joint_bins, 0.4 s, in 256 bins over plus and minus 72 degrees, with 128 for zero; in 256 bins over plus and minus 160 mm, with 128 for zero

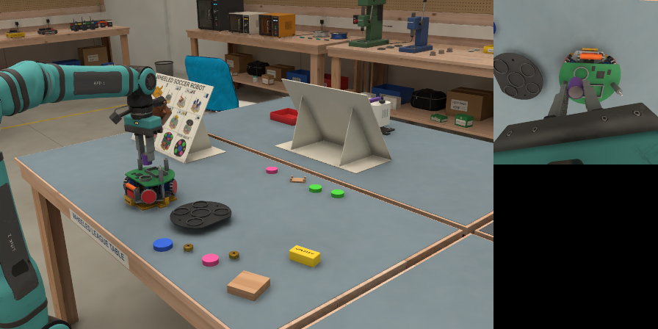R joints -29 -10 110 0 80 10, 492 234 159, 0 -1 -100, -33 94 -1, 28. Base. Camera -100 -1189 670, 52 78 -34, 82 -56 -4

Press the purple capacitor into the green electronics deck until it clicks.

127 129 132 128 124 129 0 128 128 128
